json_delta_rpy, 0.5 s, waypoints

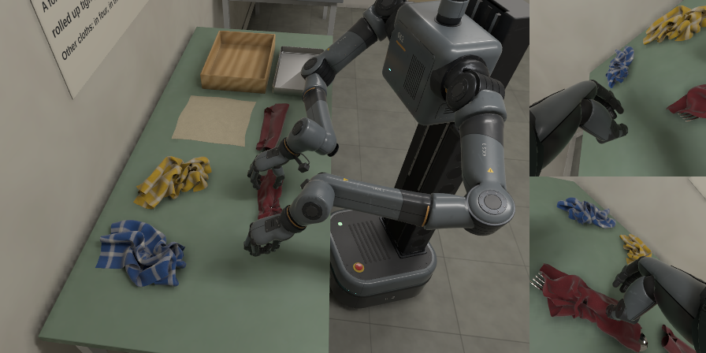R 558 111 79, 1 0 -100, 96 -29 0, 36, tips 17 21 123, 26 73 125, 6 73 125, -15 73 121. L 615 349 115, 1 1 -100, -99 17 0, 20, tips 17 -28 124, 25 -65 124, 6 -65 125, -13 -40 67. Base. Camera 738 879 963, -15 -66 -73, -98 21 1

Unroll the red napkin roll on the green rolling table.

{"right": {"position": {"x": -21.7, "y": -70.5, "z": 20.2}, "rotation": {"roll": -0.1, "pitch": 0.2, "yaw": 0.1}, "thumb": {"thumb_x": -0.1, "thumb_y": -0.2, "thumb_z": 0.0}, "index": {"index_x": 0.1, "index_y": -0.2, "index_z": 0.4}, "middle": {"middle_x": 0.0, "middle_y": -0.5, "middle_z": 0.7}, "ring": {"ring_x": -0.2, "ring_y": 0.0, "ring_z": 0.0}}, "left": {"position": {"x": -3.2, "y": -30.1, "z": -5.4}, "rotation": {"roll": 0.0, "pitch": -0.4, "yaw": -2.1}, "grip": 0.22, "thumb": {"thumb_x": -0.1, "thumb_y": 0.2, "thumb_z": -0.3}, "index": {"index_x": -0.3, "index_y": 0.2, "index_z": 0.8}, "middle": {"middle_x": 0.0, "middle_y": 0.1, "middle_z": 0.2}, "ring": {"ring_x": -0.1, "ring_y": 0.2, "ring_z": -0.3}}}
